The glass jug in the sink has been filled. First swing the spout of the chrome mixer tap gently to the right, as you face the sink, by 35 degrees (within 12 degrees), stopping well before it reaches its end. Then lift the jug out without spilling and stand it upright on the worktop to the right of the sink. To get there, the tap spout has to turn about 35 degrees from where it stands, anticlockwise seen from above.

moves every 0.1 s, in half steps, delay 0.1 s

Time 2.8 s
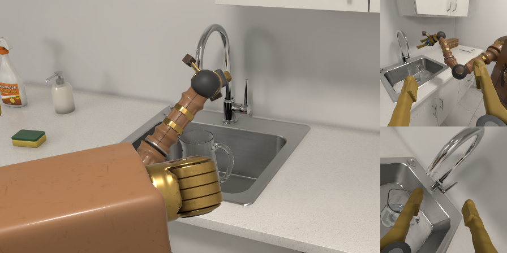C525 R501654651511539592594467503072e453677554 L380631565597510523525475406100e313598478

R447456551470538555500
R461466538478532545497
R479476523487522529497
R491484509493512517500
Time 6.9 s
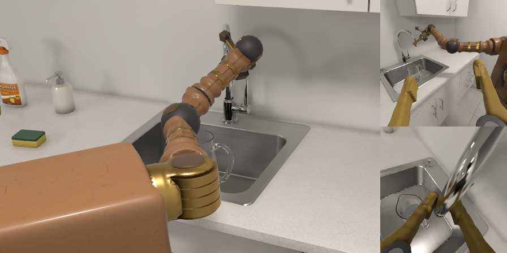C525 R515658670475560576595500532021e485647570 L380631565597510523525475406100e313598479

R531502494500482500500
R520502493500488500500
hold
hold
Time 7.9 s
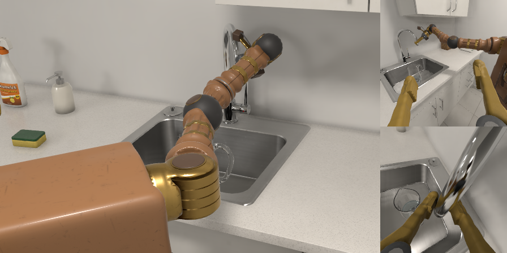C525 R520658670465559573590500543022e496644569 L380631565597510523525475406100e313598479

R516490458496510503500
R520494438492522507500
R514504423487536511500
R487530432481552519500
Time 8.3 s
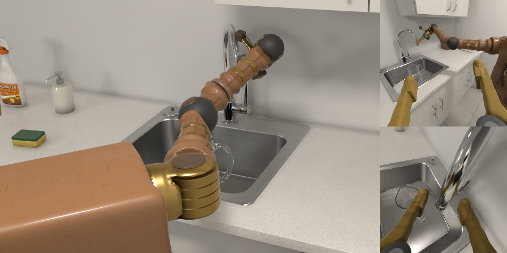C525 R522657666468560573592502539055e492645570 L380631565597510523525475406100e313598479

R457556449475564525500
R437574466470574529500
R429582475469578531500e394548470
R427584479469580531500
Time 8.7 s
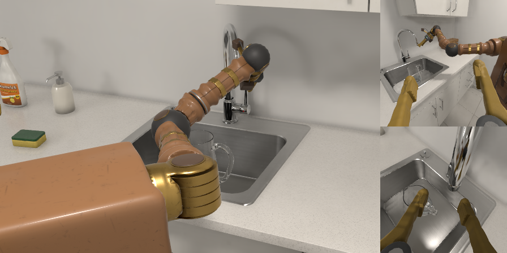C525 R516666657486566573598519502055e469654567 L380631565597510523525475406100e313598479

R430582483470580529500
R432580486470580529500
R436580488470580529500
R437576491470580529500
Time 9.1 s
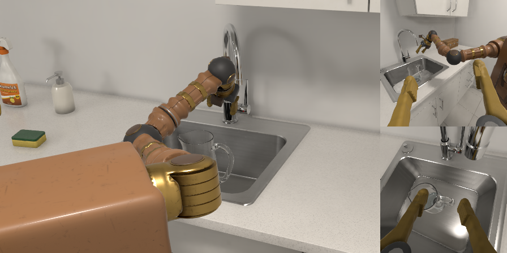C525 R505679655504577564584532456055e456657562 L380631565597510523525475406100e313598479

R440574493470580529500
R443570492471576528500
R449564493475570525500
R461550492480556521500
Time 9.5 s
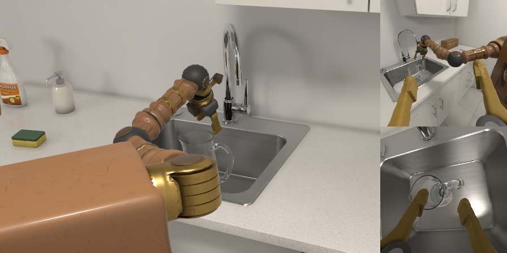C525 R497690655513587548556534424055e454657561 L380631565597510523525475406100e313598479

R472536494485542515500
R484520491491526509500
hold
hold
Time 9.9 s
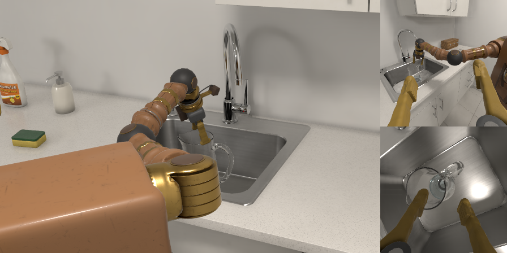C525 R491698655516592535530529409055e457656562 L380631565597510523525475406100e313598479

R501498494
hold
hold
hold
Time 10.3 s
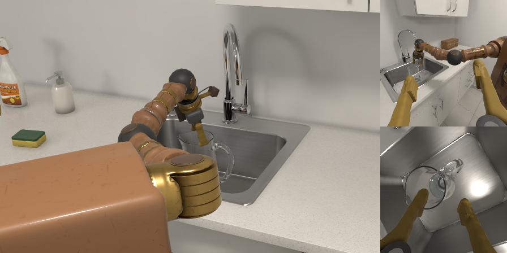C525 R490698655516593534528529408055e457656562 L380631565597510523525475406100e313598479

R503510495502500501497
R502526496502502501495
R503548499502504501500
R504562502502504501497
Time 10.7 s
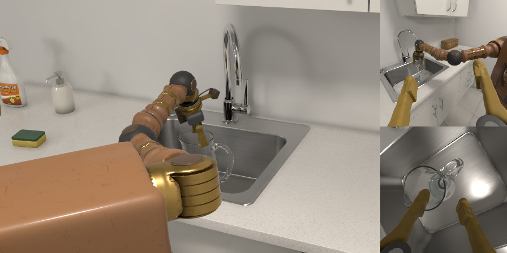C525 R491701656516592535527529408050e457656562 L380631565597510523525475406100e313598479

R504570502502504501500e558536515
R506570501502506501500
R505562498
R506548497502504501460
